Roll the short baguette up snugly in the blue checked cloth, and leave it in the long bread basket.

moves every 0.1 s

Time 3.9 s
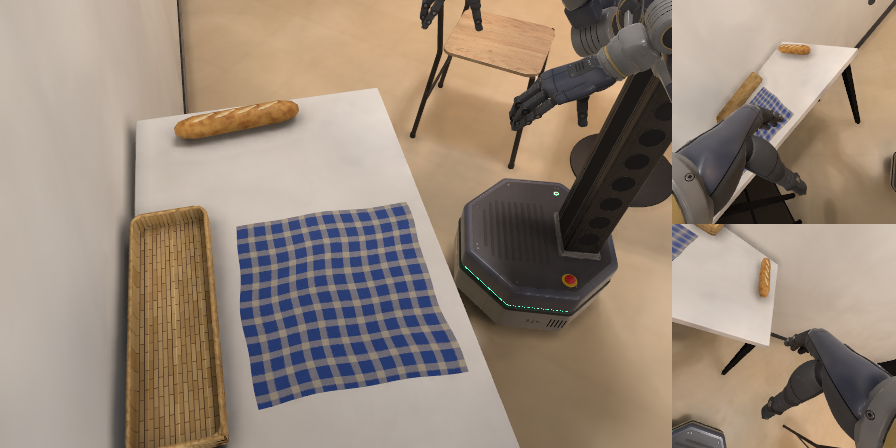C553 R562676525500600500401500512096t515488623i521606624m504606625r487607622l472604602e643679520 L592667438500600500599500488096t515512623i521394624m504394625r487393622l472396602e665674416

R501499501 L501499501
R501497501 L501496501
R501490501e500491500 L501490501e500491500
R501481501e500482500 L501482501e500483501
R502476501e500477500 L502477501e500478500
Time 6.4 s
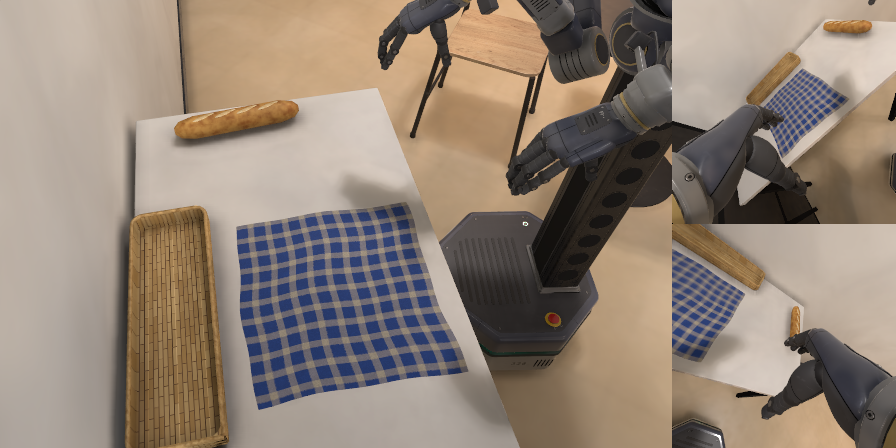C553 R534663468500600500400500496096t515488623i521606624m504606625r487607622l472604602e616665480 L578653387500600500600500503096t515512623i521394624m504394625r487393622l472396602e654660380

B536557531
B536556530
B536555529
B534553528
B532550527
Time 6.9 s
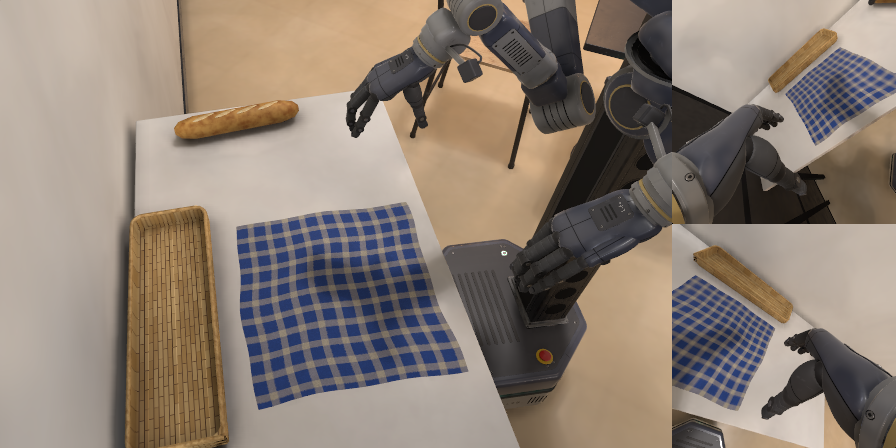C553 R519663424500600500401500485096t515488623i521606624m504606625r487607622l472604602e600665445 L572653348500600500599500515096t515512623i521394624m504394625r487393622l472396602e649660350

B529545525
B526540522
B522534518
B518527514
B514520511
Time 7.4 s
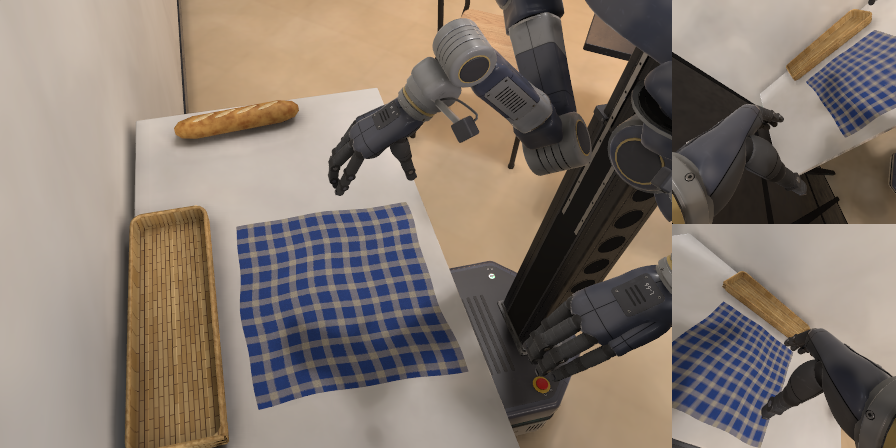C553 R513663395500600501402500478096t515488623i521606624m504606625r487607622l472604602e591665421 L571654324500600501598500522096t515512623i521394624m504394625r487393622l472396602e647660330

B509514508
B504506504
hold
hold
hold
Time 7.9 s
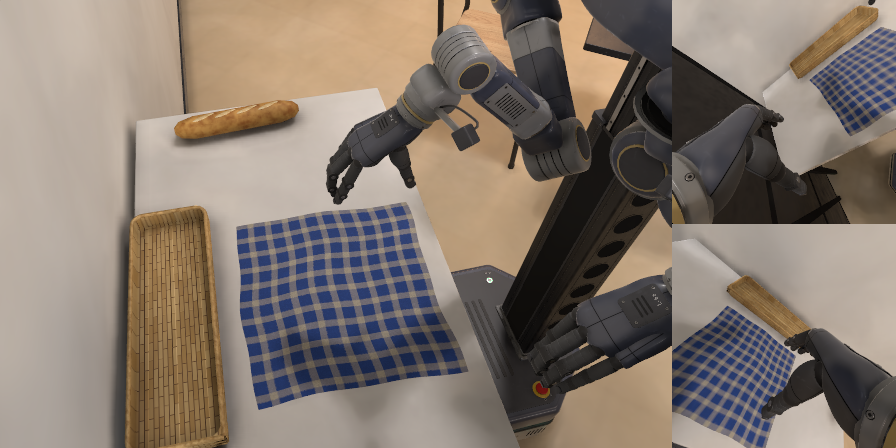C553 R513663393500600500403500477096t515488623i521606624m504606625r487607622l472604602e590665416 L571653322500600500597500523096t515512623i521394624m504394625r487393622l472396602e647660326

hold
hold
hold
hold
hold
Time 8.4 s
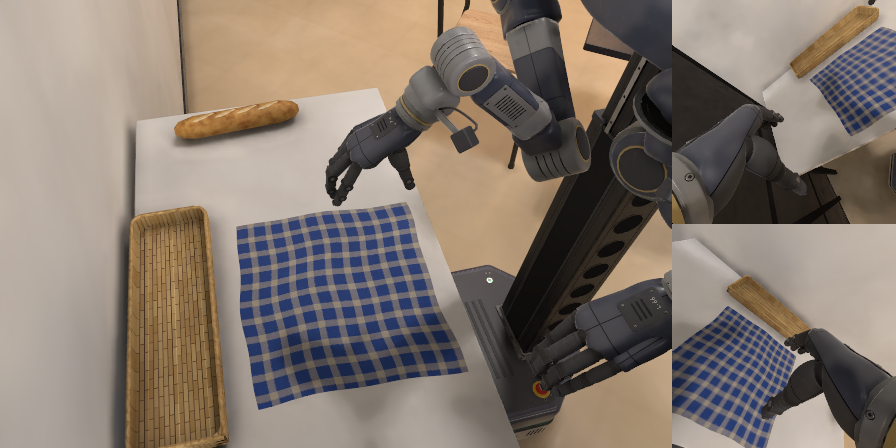C553 R512663392500600501403500477096t515488623i521606624m504606625r487607622l472604602e590665416 L571653321500600500597500523096t515512623i521394624m504394625r487393622l472396602e647660326

R501499502
Rt500502501i500498501m500498500r500498500l500498501 Lt500498501i500502501m500502500r500503500l500502501
R497501506500502500500t500510501i500490501m500489500r500489500l500492504 L499502502t500490501i500510501m500511500r500511500l500508504
R492503513499505500500t500511501i500489501m500488500r500488500l500492504 L497505505t500489501i500511501m500512500r500512500l500508504
R485507524499509501500t500506500i500490500m500489500r500489500 L495510509t500487500i500512500m500512500r500512500
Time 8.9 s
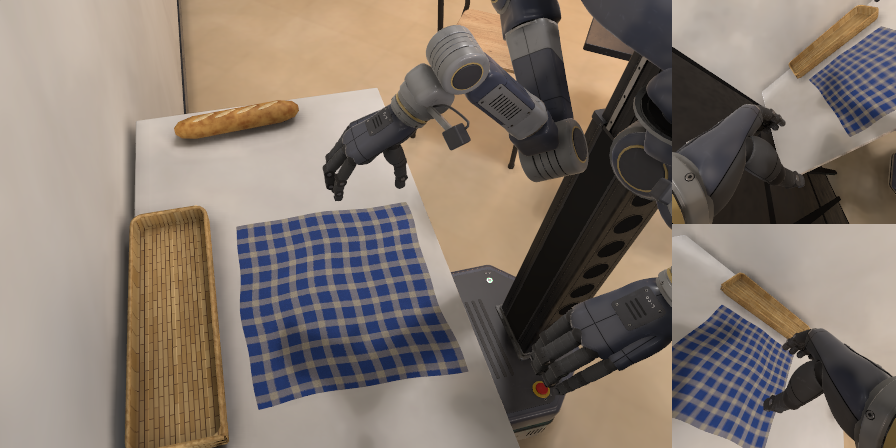C553 R510664395500600500402500482082t515498624i521595626m504596625r488596622l472597606e589665416 L570655322500600500597500523082t515502624i521405626m504405625r488404622l472403606e647661327

R478510534499513501500t500505500i500496500m500495500r500495500l501495502 L492515513500501500500t500488500i500511500m500512500r500512500l501506503
R474512539498516501500t500504500i500499500m500499500 L490519514t500487500i500512500m500512500r500512500l501512503
R472513541498517501500t500512501i500495501m500498500l500498501e487507504 L489520514t500487500i500512500m500512500r500512500
R471513542498517502500t500503500i500499500m500499500e486506503 L490520514t500495500i500504500m500505500r500505500l500507501
R472513542498517502500t500499500 L490520515t500497500i500505500m500505500r500505500l500505500
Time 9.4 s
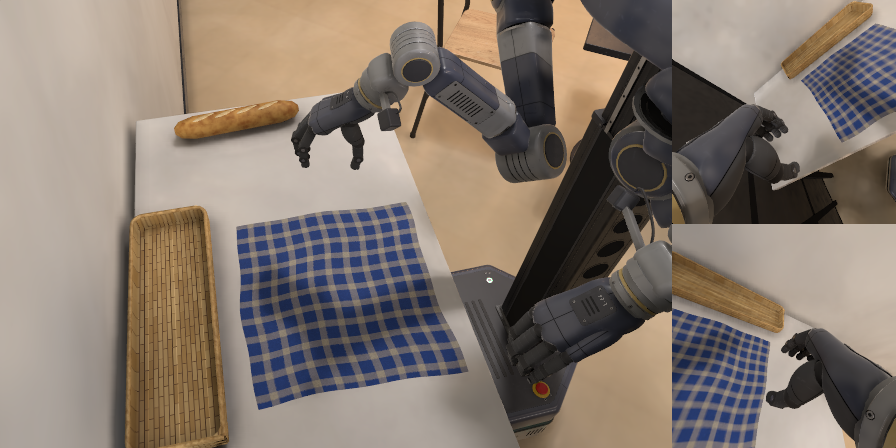C553 R494671417497600497401498513070t515506625i521590626m504592625r488592622l472593608e581670419 L564666329500600501598499522051t515486624i521420626m504420625r488420622l473416609e644669330

R472513542498517501500 L490520515499501500500t500502500i500501500m500501500l500505500e492519511
R471512542498517501500 L490519515t500494500i500504500m500502500
R471513541499517502500 L490519515500501501500t500499500i500502500m500502500l500501500
R472513541499517502500 L490520515t500495500i500504500
R472512542498517501500e477499503 L490520514500501500500t499500500i500500499
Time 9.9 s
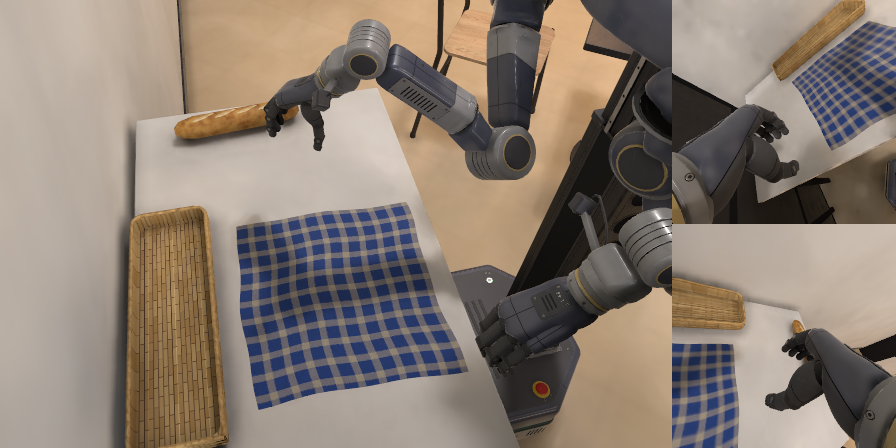C553 R478678439494600495410497544074t515503625i521591626m504592625r488592622l472593608e569672421 L558678337500600500598500520044t515483624i521425626m504423625r488422622l473420609e640679338

R472513542498517501500e476497503 L490520514i500499500
R472513541498517502500e475498505 L489520514t500501500
R472513541498517502500 L490520515
R472513541498517502500 L490519515499501500500
R472512542499517502500 L490519515
